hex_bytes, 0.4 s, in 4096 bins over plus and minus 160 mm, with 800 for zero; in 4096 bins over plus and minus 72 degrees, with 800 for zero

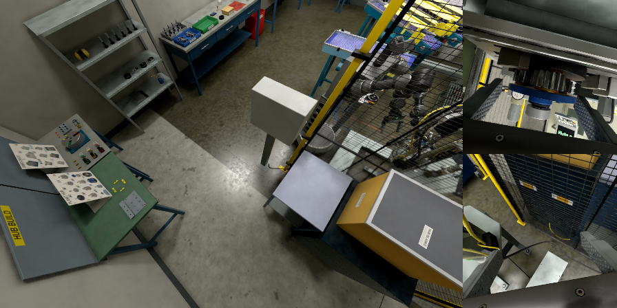R 1166 1145 693, 2 72 -70, -100 -1 -5, 110. L 1671 1410 703, 22 42 -88, 97 0 24, 101. Base. Camera 2245, -8 90 43, 100 9 0

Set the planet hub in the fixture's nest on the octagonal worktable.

80080080080080080000086B8233B68048098090EB7FF800801
